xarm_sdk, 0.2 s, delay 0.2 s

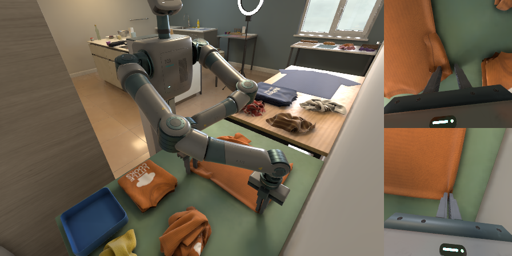R 757 -160 19, 0 0 -100, 100 -1 0, 5. L 402 -191 16, 0 1 -100, 0 -100 -1, 40. Base. Camera 852 -616 699, -59 57 -57, 72 70 -4
right.set_servo_cartesian([756.5, -159.6, 19.1, -179.9, 0.3, 89.7])
right.set_gripper_position(34)
left.set_servo_cartesian([402.4, -191.1, 16.2, -179.7, 0.0, -0.1])
left.set_gripper_position(268)
base.move(0.0, 0.0, 0.0)

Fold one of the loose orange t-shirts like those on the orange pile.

right.set_servo_cartesian([756.6, -159.5, 19.0, -179.9, 0.3, 89.7])
right.set_gripper_position(42)
left.set_servo_cartesian([403.3, -187.1, 12.8, -179.5, 0.0, -0.1])
left.set_gripper_position(236)
base.move(0.0, 0.1, 0.0)
